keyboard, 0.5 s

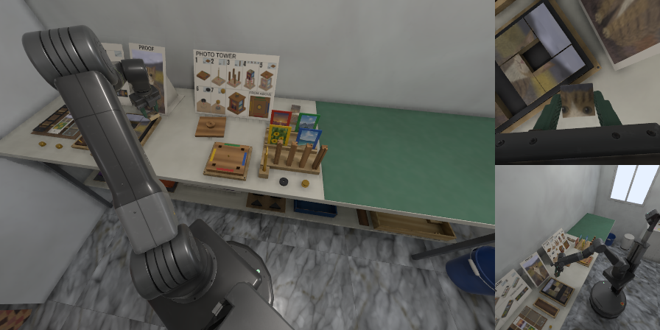R -459 547 715, -23 95 18, 64 1 77, 48. Camera 647, 0 81 59, 100 0 0

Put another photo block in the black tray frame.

> a66 r4 s5 i1 e33 l1 x10
